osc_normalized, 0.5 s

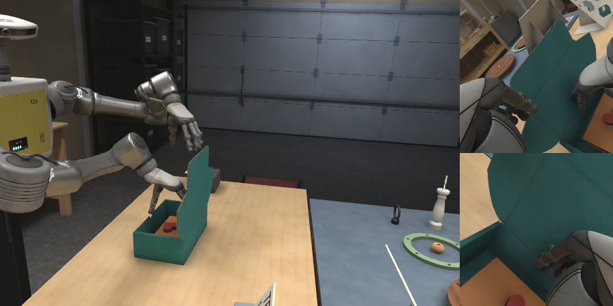R 629 -7 109, 1 1 -100, 99 17 1, 103, tips 9 -8 134, 25 111 135, 6 111 135, -12 111 131. L 610 153 278, 4 -3 -100, -84 53 -5, 104, tips 9 10 133, 25 -112 135, 7 -112 135, -11 -113 131. Base. Camera 996 -939 601, -18 94 -29, 98 20 4

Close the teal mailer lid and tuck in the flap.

[-0.017, -0.302, 0.094, 0.221, -0.252, -0.099, -0.99, 0.000, 0.000, 0.000, 0.000, 0.000, 0.000, 0.000, 0.000, 0.000, 0.000, 0.000, 0.000, 0.265, -0.520, 0.322, 0.029, 0.043, 0.062, -1.00, 0.000, 0.000, 0.000, 0.000, 0.000, 0.000, 0.000, 0.000, 0.000, 0.000, 0.000, 0.000, 0.000, 0.000, 0.000]
